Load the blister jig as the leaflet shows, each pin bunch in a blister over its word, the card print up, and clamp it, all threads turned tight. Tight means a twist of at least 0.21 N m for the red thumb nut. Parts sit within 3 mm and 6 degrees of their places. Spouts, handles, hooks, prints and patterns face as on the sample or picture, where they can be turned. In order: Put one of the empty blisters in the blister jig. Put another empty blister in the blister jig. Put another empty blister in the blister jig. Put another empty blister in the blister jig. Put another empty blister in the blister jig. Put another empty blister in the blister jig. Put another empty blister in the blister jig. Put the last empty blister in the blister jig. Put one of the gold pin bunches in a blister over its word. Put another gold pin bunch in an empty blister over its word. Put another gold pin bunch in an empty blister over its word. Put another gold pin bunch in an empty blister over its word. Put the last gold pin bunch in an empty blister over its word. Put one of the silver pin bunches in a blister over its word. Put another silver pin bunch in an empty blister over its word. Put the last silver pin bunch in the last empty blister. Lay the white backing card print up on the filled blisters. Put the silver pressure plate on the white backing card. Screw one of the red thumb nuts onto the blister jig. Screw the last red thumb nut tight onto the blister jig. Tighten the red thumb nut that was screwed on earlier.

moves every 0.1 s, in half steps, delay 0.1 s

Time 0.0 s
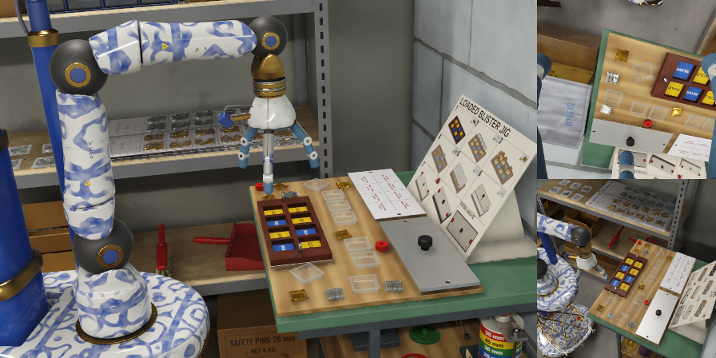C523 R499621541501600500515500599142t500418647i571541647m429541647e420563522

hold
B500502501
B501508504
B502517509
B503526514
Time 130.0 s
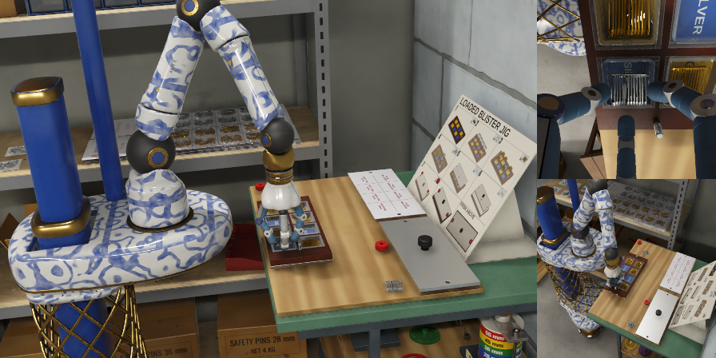C523 R500682581500600500591500459036t500474647i526516647m481511646e462554612

Rt500499500i501500500
Rt500499500i501501500m499501500
Rt500498500i502501500m498501500
Rt500497500i502501500m497502500
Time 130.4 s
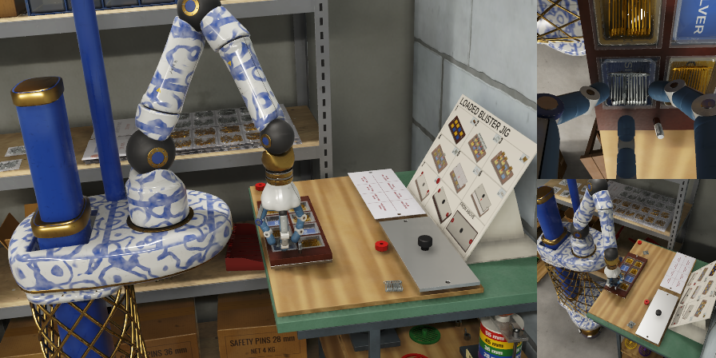C523 R500682581500600500591500459039t500473648i527517648m480511646e462554612

Rt500494499i504502499m493504500
Rt500492499i506503499m491506500
Ri504501499m492505500
Ri501499500m495503501
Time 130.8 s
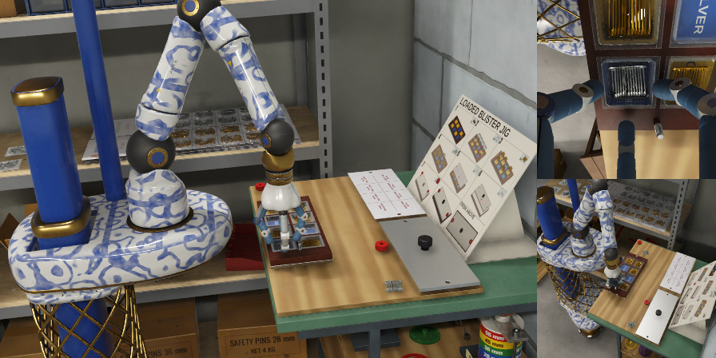C523 R500682581500600500591500459055t500465647i532520647m472517646e462554612

hold
Ri499499500
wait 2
R500490500
R499480504500498500500
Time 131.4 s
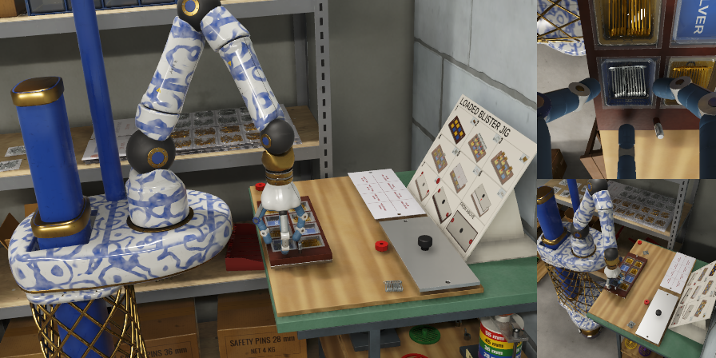C523 R500682581500600500591500459056t500464647i531518647m469518647e461554612

R500470517500492500500e467488509
R501466534500482500500
R502474562500466500500
R502488583500454500500
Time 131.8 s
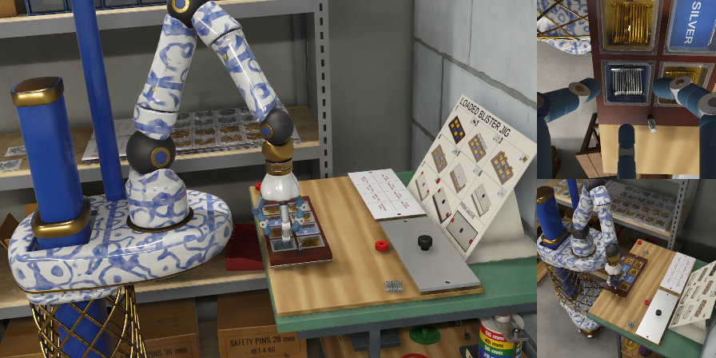C523 R500675587500600500595500468056t500464647i531518647m469518647e453551613

R503496599500446500500
R504498604500444500500
R504498604502442501500
R506500605502442501500
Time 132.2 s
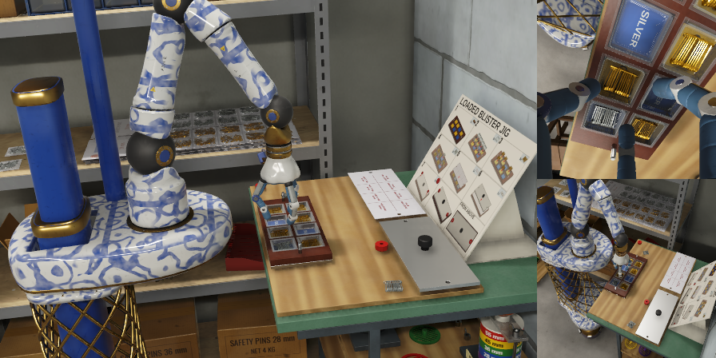C523 R501675608500600499600500507056t500464647i531518647m469518647e448550616

R504500604502442501500
R503500606502442501500
R504500604502444501500
R504500604503444499500e505510539
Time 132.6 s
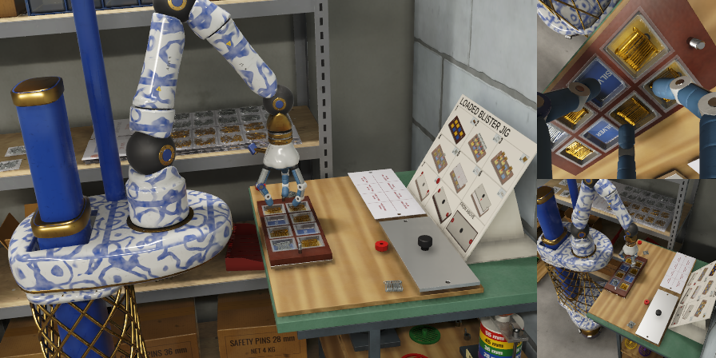C523 R502675630500600499588501548056t500464647i531518647m469518647e449552623

R504500604503442499500e504512541
R503500606502442501500
R504500604502444501500
R505502600503446499500
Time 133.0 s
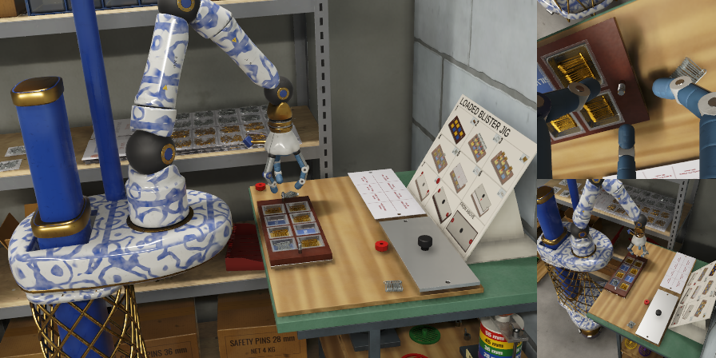C523 R502675653500600499560501580056t500464647i531518647m469518647e450555632

R504510583503454499500
R503520563502466501500
R503532536502480501500
R500538514
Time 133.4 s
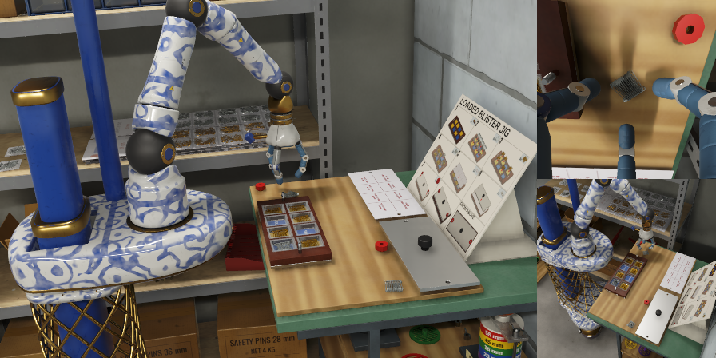C523 R503678669500600499533501594056t500464647i531518647m469518647e454560640

R501530503501498498500
R500520500
R500510500
hold
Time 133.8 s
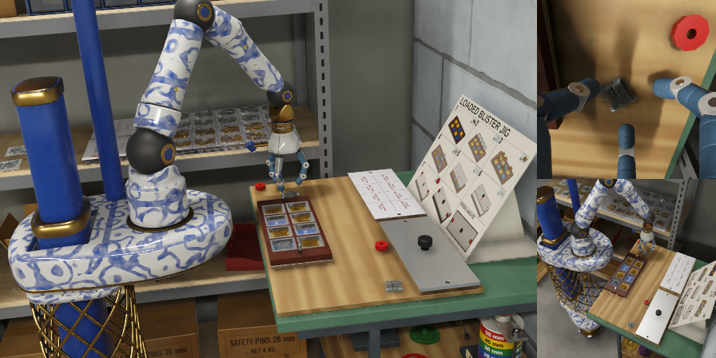C523 R503684670500600499531501595056t500464647i531518647m469518647e456562642

hold
hold
R500504500502496501500
R500510500502494501500
R499516502500492500500
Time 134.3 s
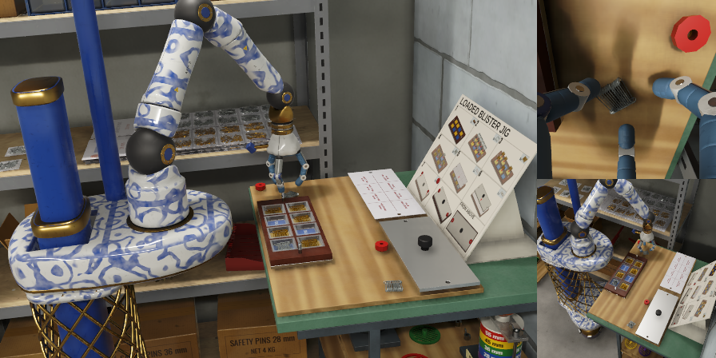C523 R503684670500600500530500596056t500464647i531518647m469518647e456562642

R499518502500492500500
R497518501500494500500
R498516499t500503500i497498500m503498500
R500512500t500508500i492496500m507496500
